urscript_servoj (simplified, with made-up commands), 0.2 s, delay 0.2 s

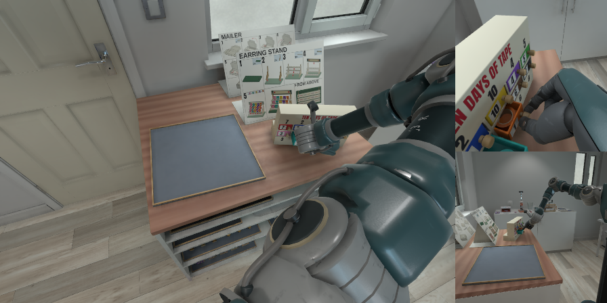R joints 37 111 -90 110 -147 66 15, 187 -696 886, 39 -51 -76, -79 -61 0, 0, tips 16 35 124, 16 55 126, 7 45 63, -10 43 56, -22 42 51. Torso joints 701. Base. Head -50 48. Camera 102 -68 1421, 43 -51 -74, -77 -64 0
servoj([0.6381, 1.9413, -1.5765, 1.9140, -2.5743, 1.1490, 0.2566])
rq_move(255)
set_thumb([0.016, 0.035, 0.124])
set_index([0.016, 0.055, 0.126])
set_middle([0.007, 0.045, 0.063])
set_ring([-0.010, 0.043, 0.056])
set_little([-0.022, 0.042, 0.051])
set_torso([0.701])
set_base([0.000, 0.000, 0.0000])
set_head([-0.8720, 0.8330])

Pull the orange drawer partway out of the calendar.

servoj([0.6355, 1.9486, -1.5827, 1.9305, -2.5780, 1.1521, 0.2657])
set_thumb([0.018, 0.062, 0.112])
set_index([0.022, 0.027, 0.112])
set_base([0.000, 0.000, 0.0001])
